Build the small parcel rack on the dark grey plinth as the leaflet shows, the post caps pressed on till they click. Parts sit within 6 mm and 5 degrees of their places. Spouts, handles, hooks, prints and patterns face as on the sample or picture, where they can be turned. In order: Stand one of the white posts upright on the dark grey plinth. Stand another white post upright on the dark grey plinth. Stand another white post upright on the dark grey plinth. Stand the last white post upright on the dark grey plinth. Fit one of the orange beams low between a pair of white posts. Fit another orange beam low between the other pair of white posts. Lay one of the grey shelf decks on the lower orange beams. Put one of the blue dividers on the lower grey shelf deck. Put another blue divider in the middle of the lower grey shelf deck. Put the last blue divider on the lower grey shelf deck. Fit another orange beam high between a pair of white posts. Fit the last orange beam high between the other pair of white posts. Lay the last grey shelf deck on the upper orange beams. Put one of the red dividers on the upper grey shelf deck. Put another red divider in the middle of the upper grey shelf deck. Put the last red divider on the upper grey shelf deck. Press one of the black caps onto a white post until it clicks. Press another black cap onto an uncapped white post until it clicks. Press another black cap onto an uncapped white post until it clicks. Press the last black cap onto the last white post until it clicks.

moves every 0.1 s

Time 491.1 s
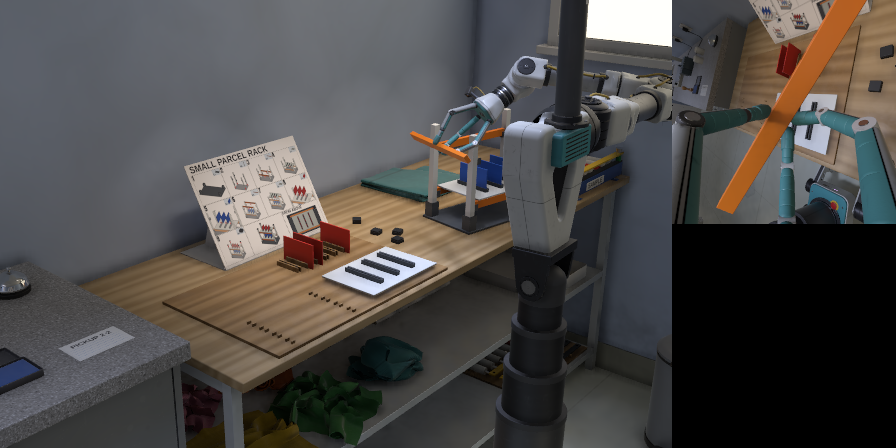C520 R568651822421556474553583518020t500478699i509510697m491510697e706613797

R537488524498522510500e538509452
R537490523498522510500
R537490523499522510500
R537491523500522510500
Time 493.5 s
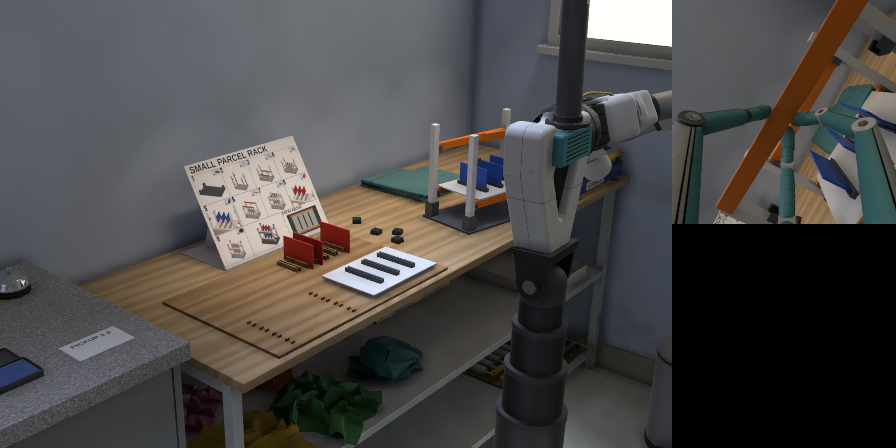C520 R633658876453495588496600504019t500478699i508510697m492510697e724603768

R499532499t500509498i500494499m500494499
R499517498t500507498i502495500m498495500
Rt500506498i503496500m497496500
R499501498499500499500t500505499i504497501m496497501
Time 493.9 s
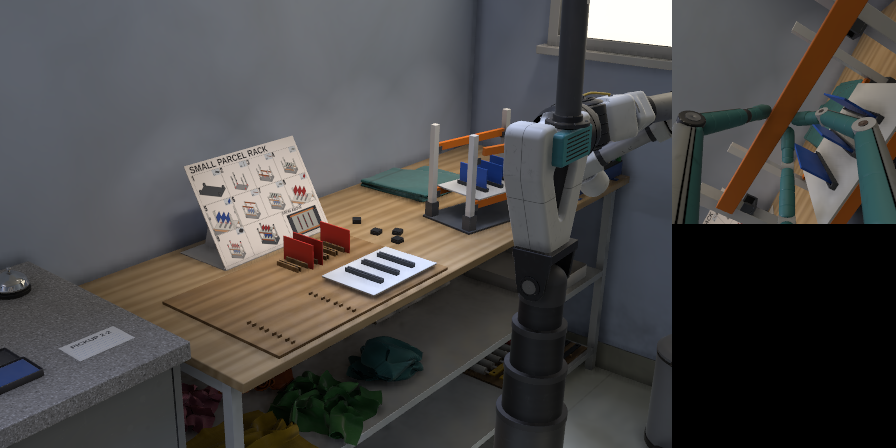C520 R633667876453494588496600504020t500478699i509511698m491511697e722606774

hold
Rt500507498i501495499m500495499
Rt500506499
Rt500510497i495492497m505493497
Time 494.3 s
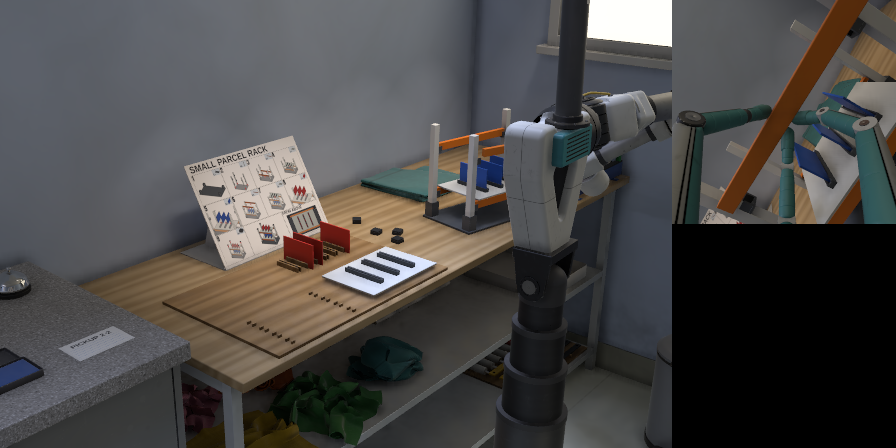C520 R633667876453496588497600503021t500478699i510511697m491511697e722606773

Rt500516495i488488494m512489494
Rt500521493i484486493m515486493
Rt500521493i484485493m515485493
Rt500523493
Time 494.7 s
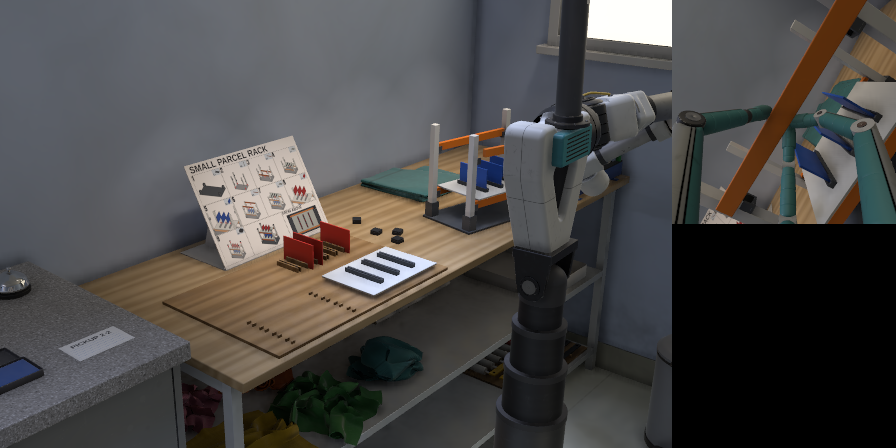C520 R633667876453496588497600503016t500479699i506510696m495510696e722606773

Rt500521494i488486494m512486494
Rt500519494i490487494m510487495
Rt500517495i492488496m508488496
Rt500516495i494489496m507489496
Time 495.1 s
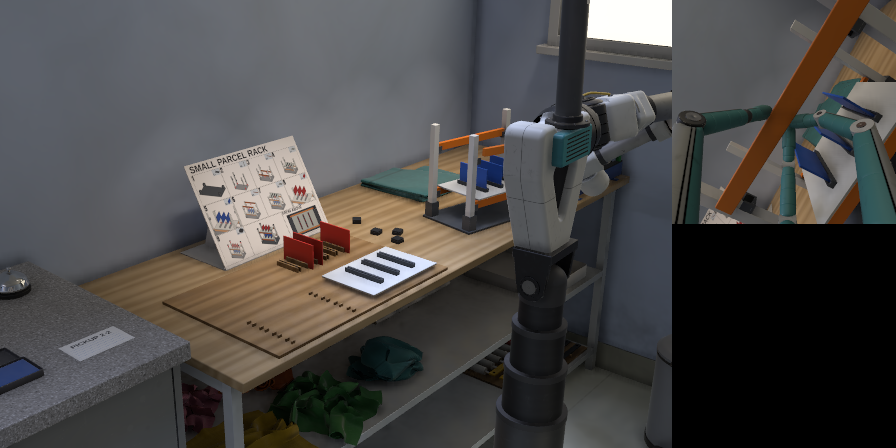C520 R633667876453496588497600503016t500479699i505510696m494510696e722606773

Rt500515496m506490497
Ri495490497
Rm505490497
R499498499t500514496
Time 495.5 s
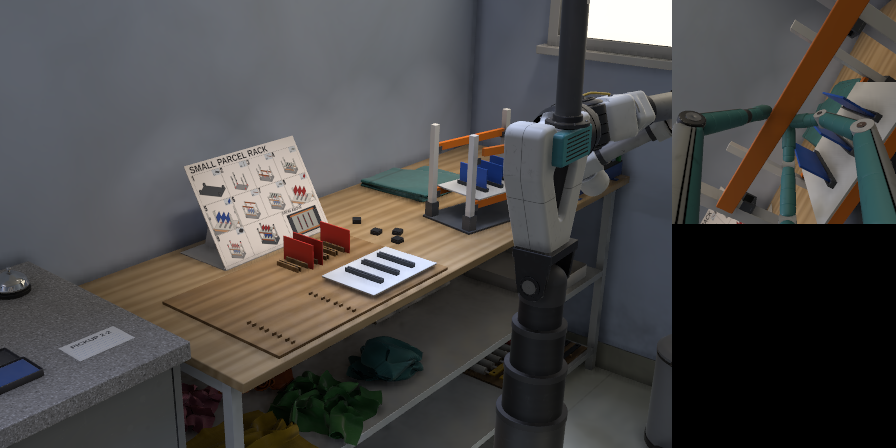C520 R633667876453496588497600503017t500479699i506510697m494510696e722606773

R499498500i496491497m505491497
hold
hold
hold
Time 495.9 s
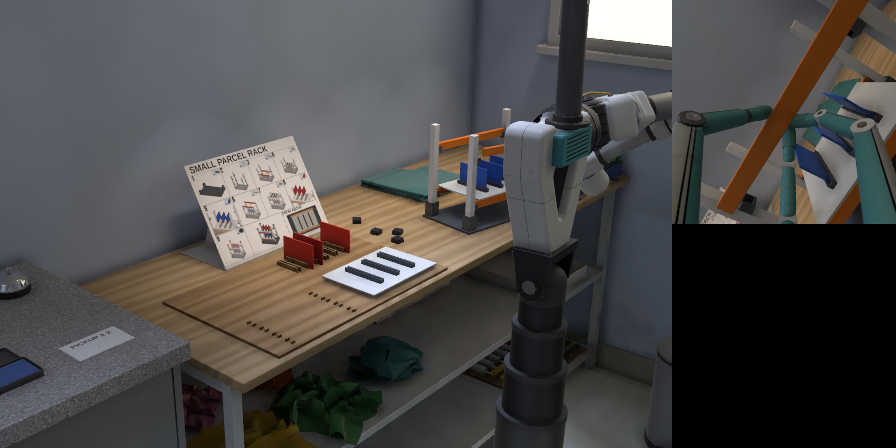C520 R633667876453496588497600503017t500479699i506510697m494510696e722606773

R498496499500501499500
R496495500499501498500
R492495504498501498500
R489495508498500498500
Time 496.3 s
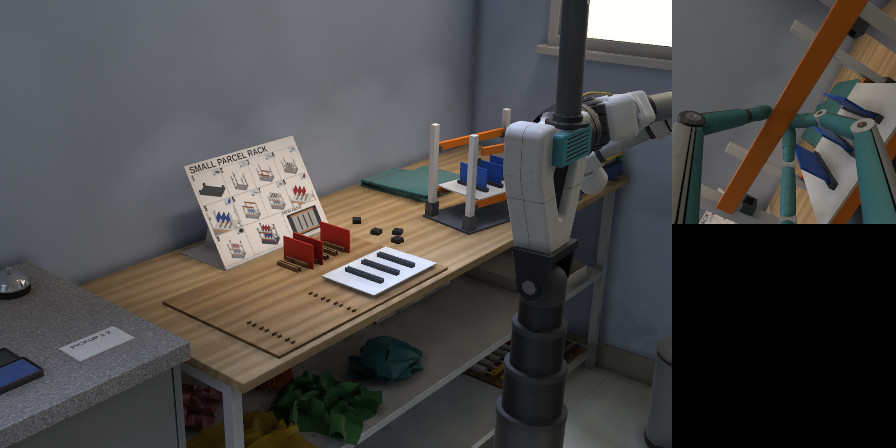C520 R632666876454497589499600502017t500479699i506510697m494510696e722605774

R487497510499498498500
R488498511500496499500
R490499510500494500500
R493499509500493500500
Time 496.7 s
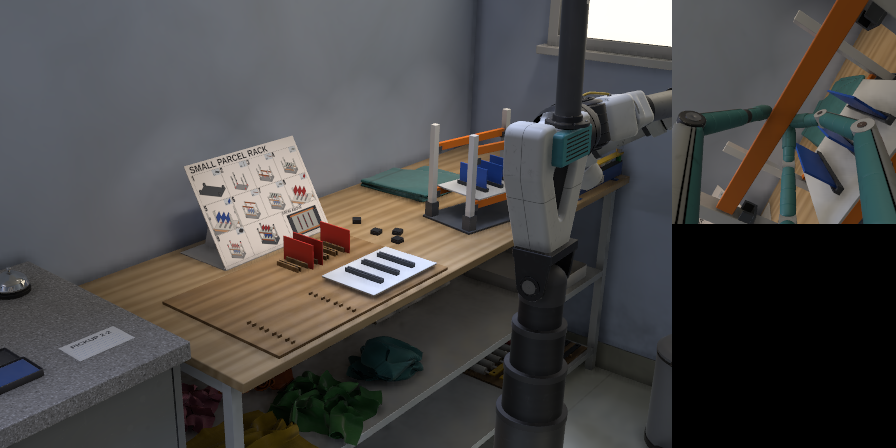C520 R628666880450499587500600501017t500479699i506510697m494510696e720606777

R495500507500493500500
R498501506500494500500
hold
R499499502
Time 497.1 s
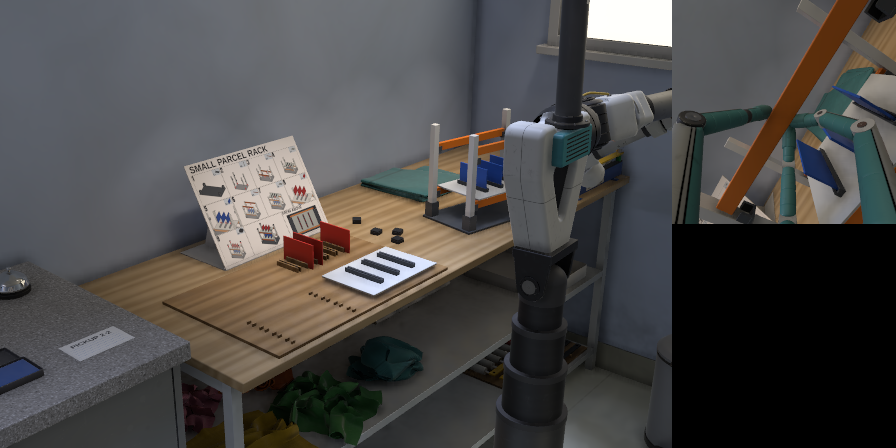C520 R627667883444499583500600501017t500479699i506510697m494510696e720606777

hold
R499498499
hold
hold
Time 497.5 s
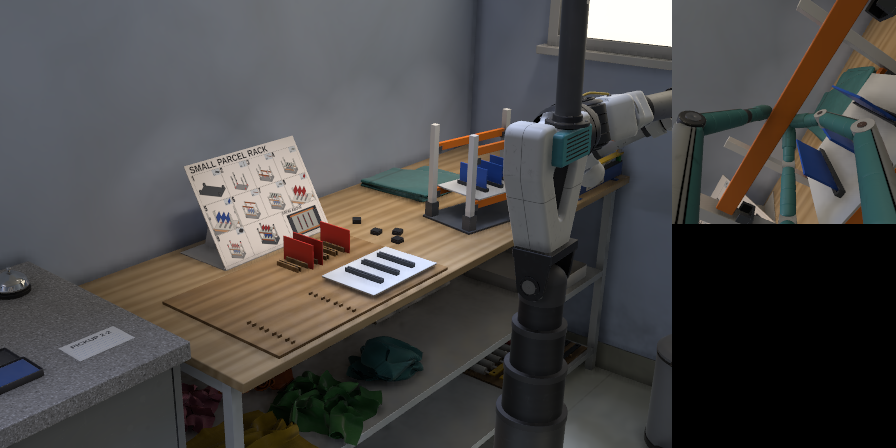C520 R627667883444499583499600501017t500479699i506510697m494510696e720606777

R499499498
R499501498
R499503498501500500500
R500505499
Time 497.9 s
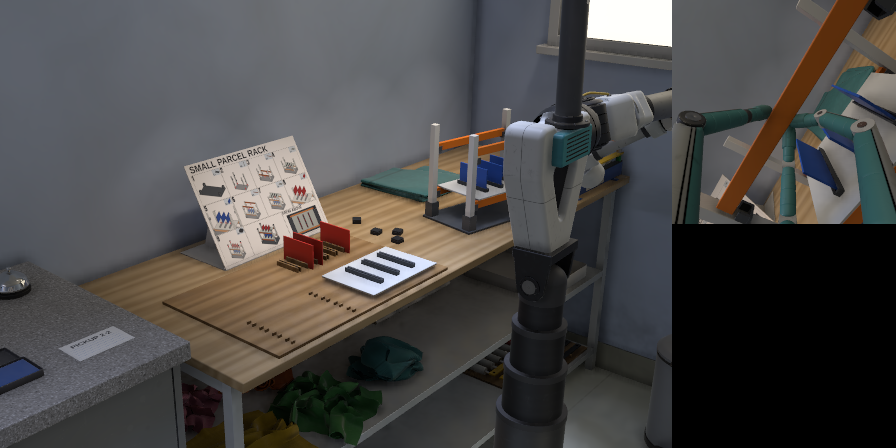C520 R626667883444499583499600501017t500479699i506510697m494510696e719606778

R500506499
R500505499
R499505499
R499505499
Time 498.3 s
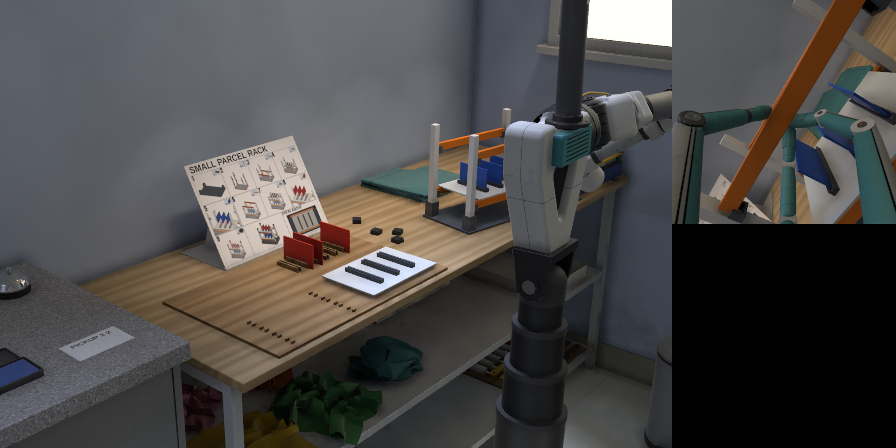C520 R627670883444498583499600502017t500479699i506510697m494510696e719607779

R499506499
R500505499
R500504499
R500503498
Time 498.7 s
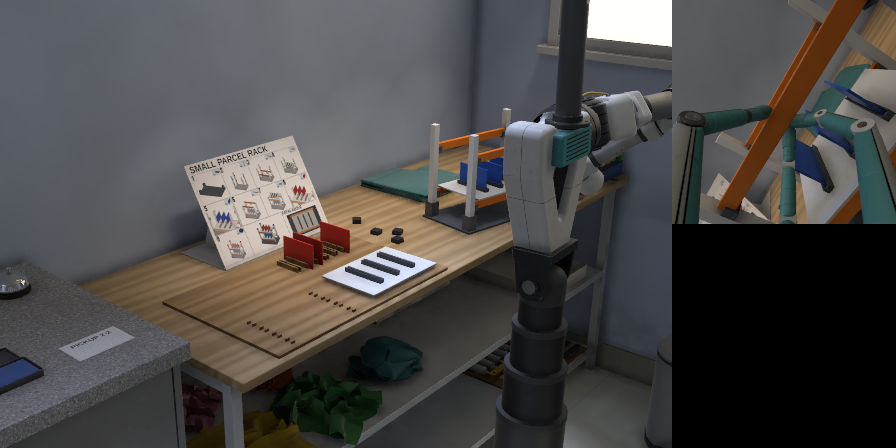C520 R627672883444498583499600502017t500479699i506510697m494510696e718608781

R499502498
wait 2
R500501499t500516495i494491497
hold
Rt500517495m506491497
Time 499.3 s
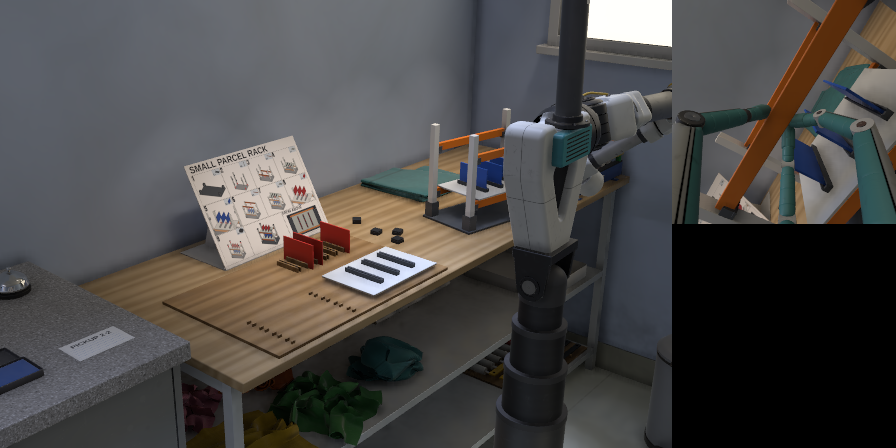C520 R627673883444498583499600502017t500478699i506509696m494509696e717608782

R499498499t500518495i493491496m507491496
hold
hold
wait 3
Rt500510497i496494498m504494498
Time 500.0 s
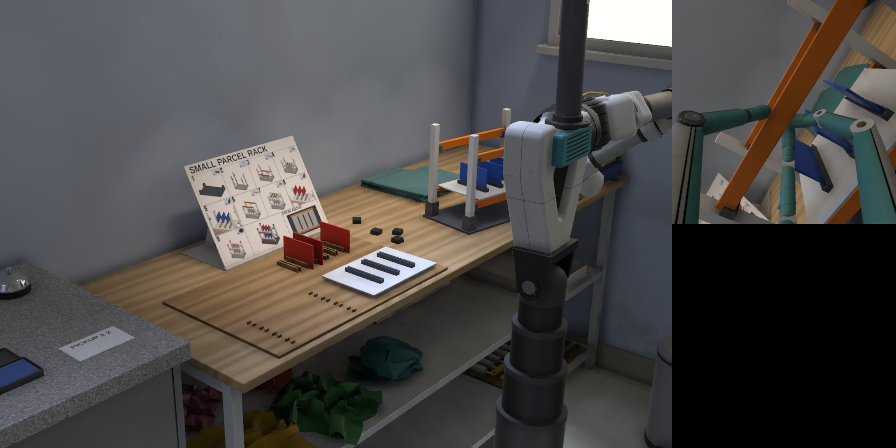C520 R627672883444498583499600502017t500478699i506510696m494510696e718608781

Rt500502500i499499500m501499500
Rt500499500i501500500m499500500
Rt500499500i501501500m499501500
Rt500499500i502501500m498501500
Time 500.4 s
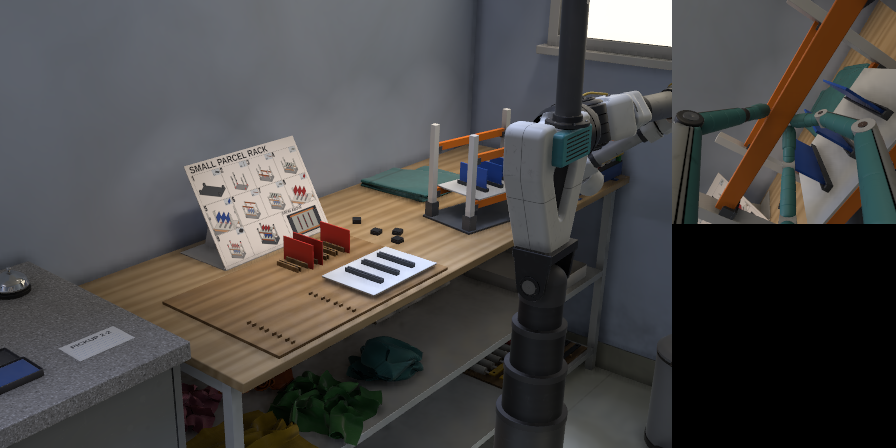C520 R627673883444498583499600502021t500476700i507511697m493511697e718608781

Rt500498500i503501500m497501500
Rt500493500i512504501m489504501
Rt500488500i518506502m482506502
Rt500490500i518506502m482506502
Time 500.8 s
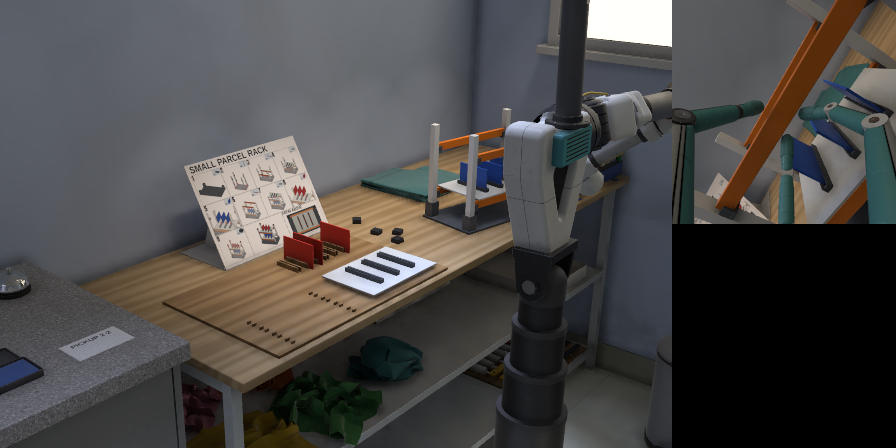C520 R627672883444498583499600502046t500465700i522516698m478516698e718608781

Rt500496500m488503502
Ri506501501m494501501
Rt500501500
hold
Rm499500500
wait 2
R503499494
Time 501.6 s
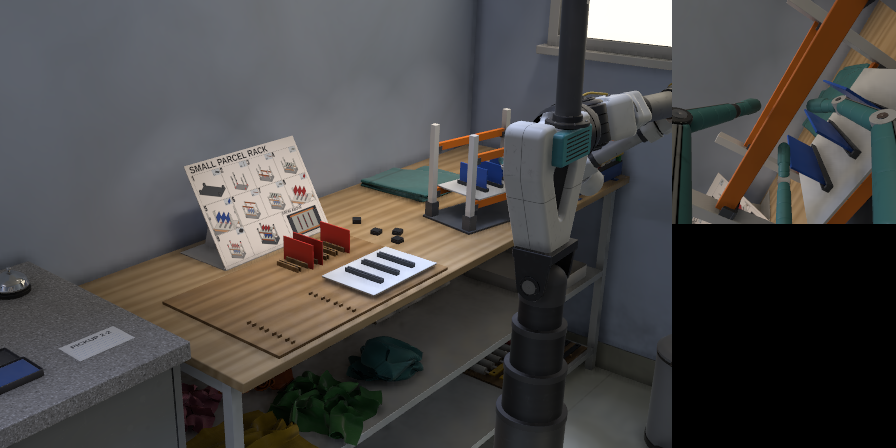C520 R627672883444498583499600502058t500464700i530518700m469518699e718608781

R506499489
R511499482
R514496477
R515486476
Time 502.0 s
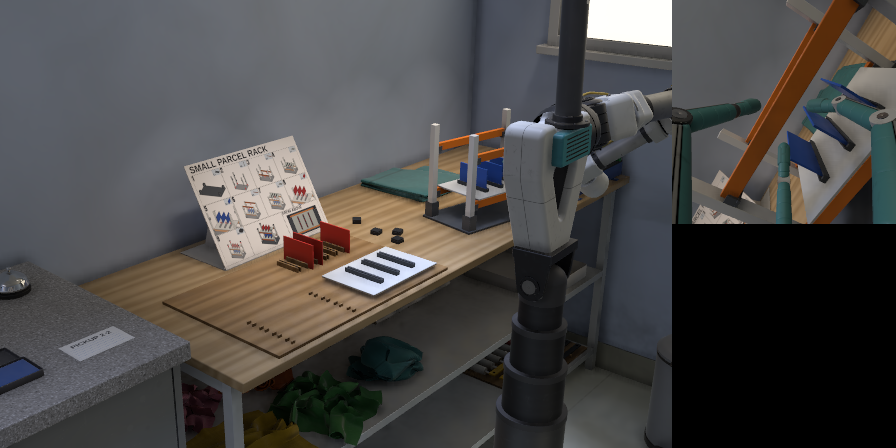C520 R630673878444498583500600502058t500464700i530518700m469518699e720606778

R514474477
R510462483
R507457488
R503462493
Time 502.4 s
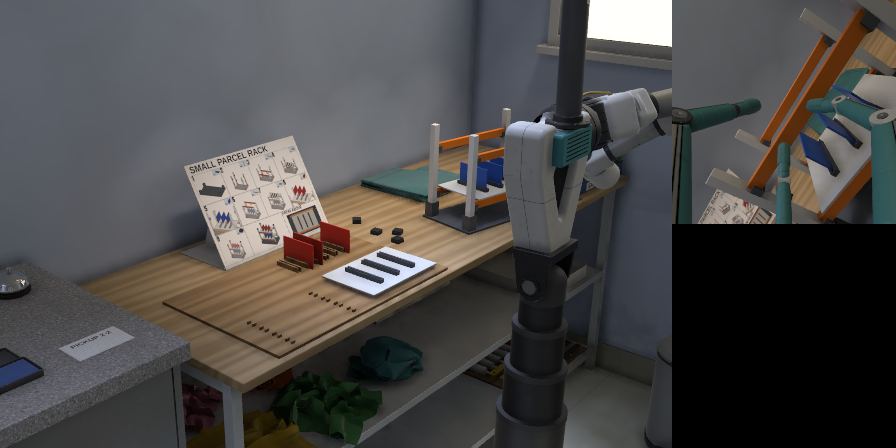C520 R634662872444498583499600502058t500464700i530518700m469518699e724600767

R501472496
R500483498e503497490
hold
R499497499
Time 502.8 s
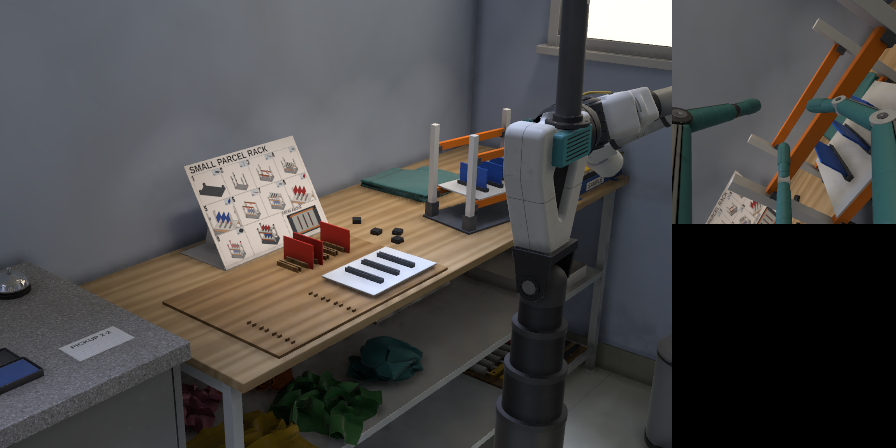C520 R634655871444498583500600502058t500464700i530518700m469518699e725596762

hold
hold
hold
hold
B499505500
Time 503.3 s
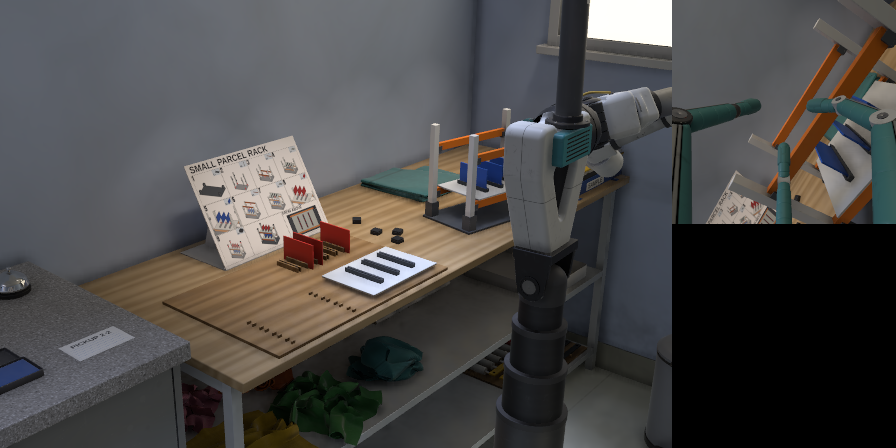C520 R634655871444498583499600502058t500464700i530518700m469518699e725597762

B497513500
B495524500
B493534501
B491542501
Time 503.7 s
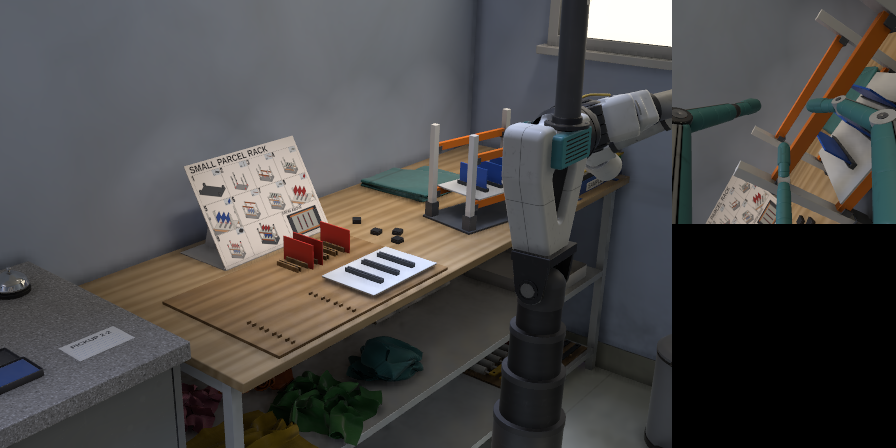C520 R632656866444498583499600502058t500464700i530518700m469518699e721596753

B489549501
B487555501
B486560501
B486563501
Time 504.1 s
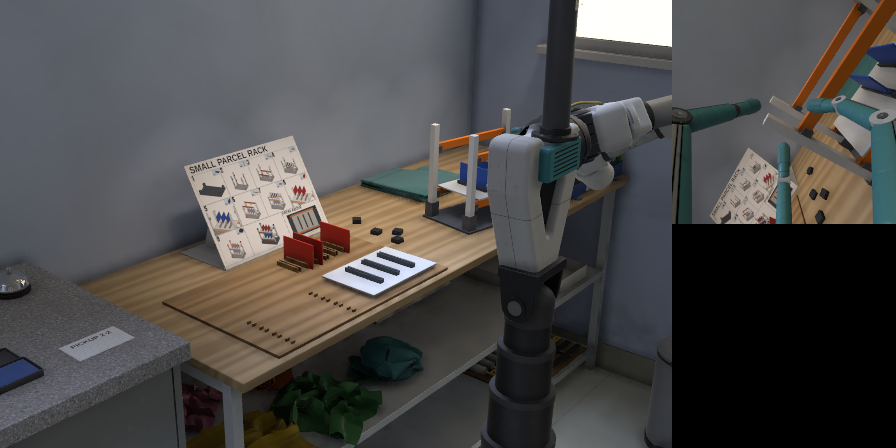C520 R619655842444498583499600502058t500464700i530518700m469518699e710596732

B485566500
B485567500
B485567501
B485566501
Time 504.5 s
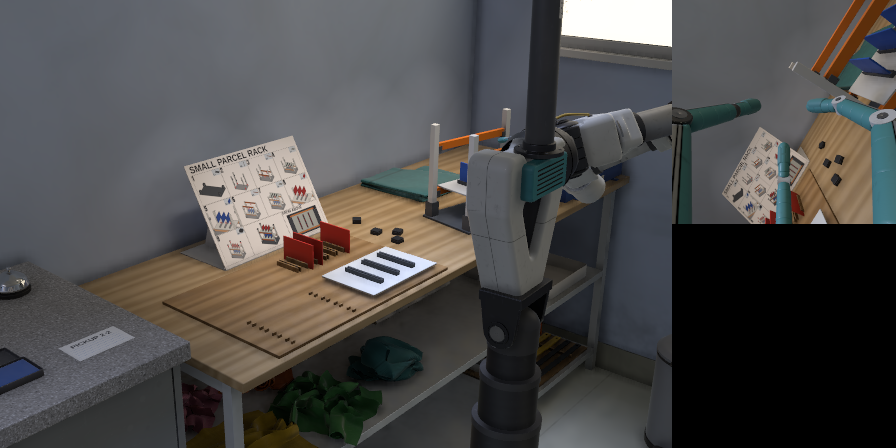C520 R605655815444498583499600502058t500464700i530518700m469518699e697597706

B486563501
B487558501
B488551501
B490544501
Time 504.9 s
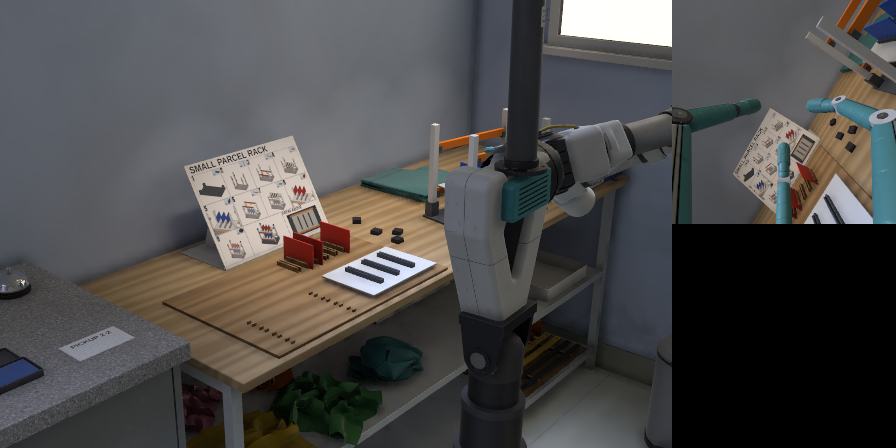C520 R592655792443498582500600502058t500464700i530518700m469518699e685597684

B492536500
B494528500
B496519500
B498509500
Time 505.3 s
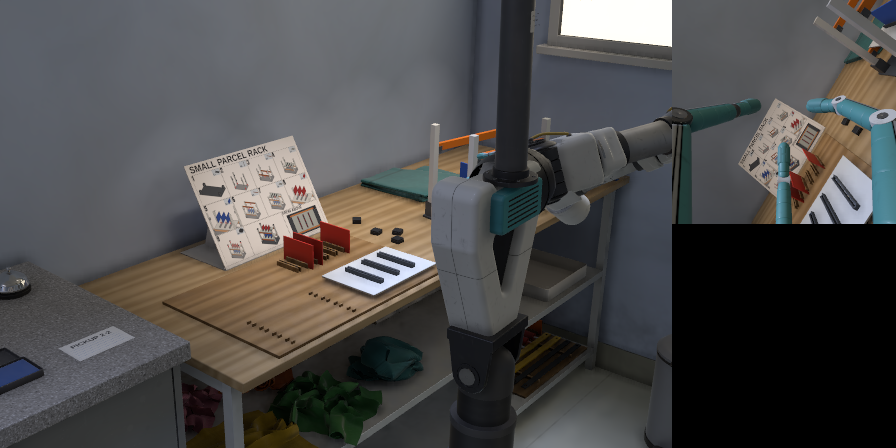C520 R586655780443498582499600502058t500464700i530518700m469518699e679597672

hold
hold
hold
hold
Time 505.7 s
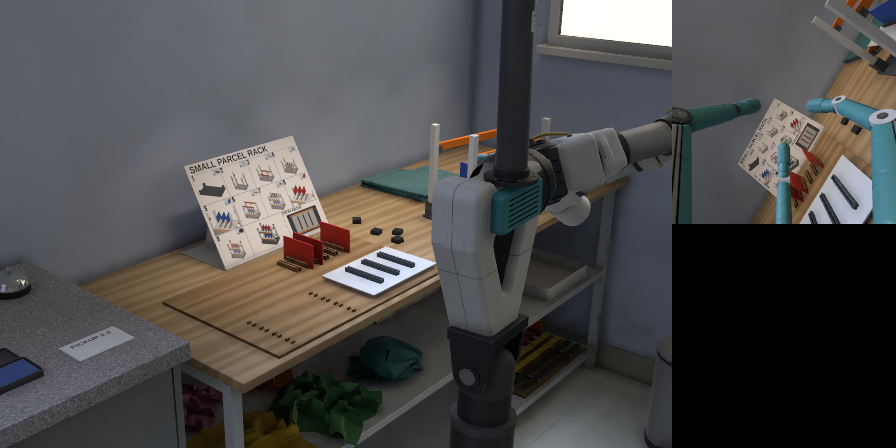C520 R587656781443498582499600502058t500464700i530518700m469518699e679597672

hold
hold
hold
hold
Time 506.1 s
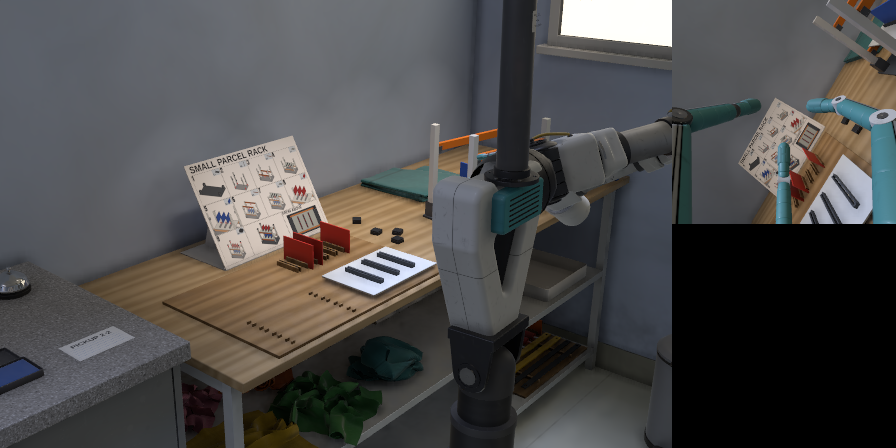C520 R587655780443498582499600502058t500464700i530518700m469518699e679597672

hold
hold
Re503508496
Re506517490
Re509526483
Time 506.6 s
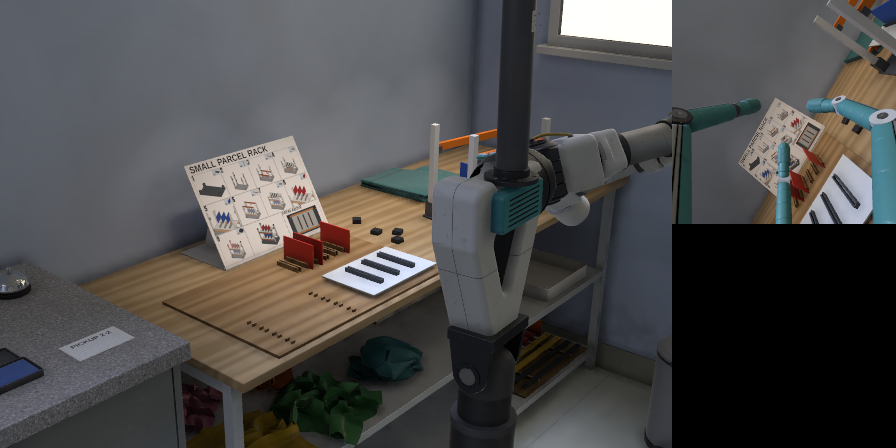C520 R586655780443498582499600502058t500464700i530518700m469518699e679599670

Re509531481
Re508534480
Re507534480
Re505532482
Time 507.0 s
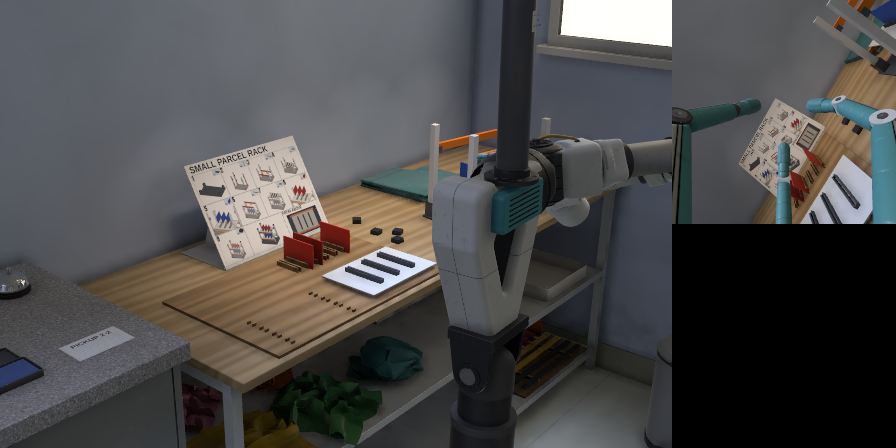C520 R587655780443498582499600502058t500464700i530518700m469518699e682609663

Re504532482
Re503533481
Rt500502500i498499500m501499500e502532484
R498500499499498499500t500508500i494496500m506496500e501522489
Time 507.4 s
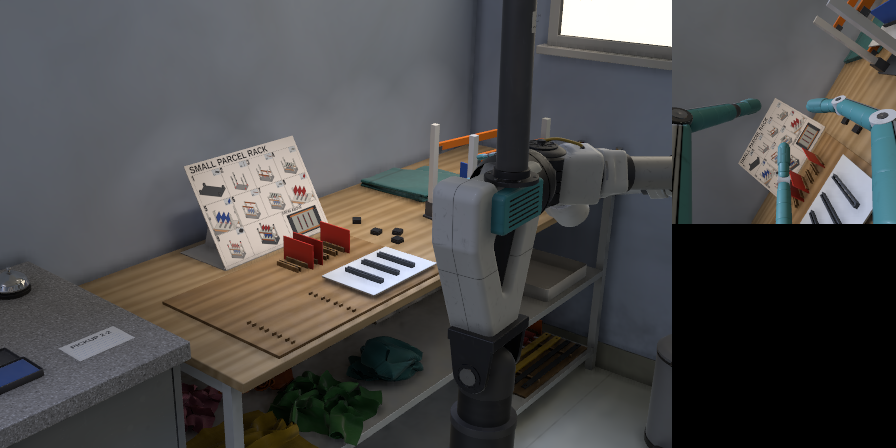C520 R587655780443498582499600502058t500464700i530518700m469518699e683619657

R495501500498496498500i495497500m506497500e500509498
R491504500495493496500t500509498i489493497m511494497e499496505
R487506501492489494500t500501500i499499500m501500500e499489510
R483508502490486491500t500503501i497498501m503498501e498487515
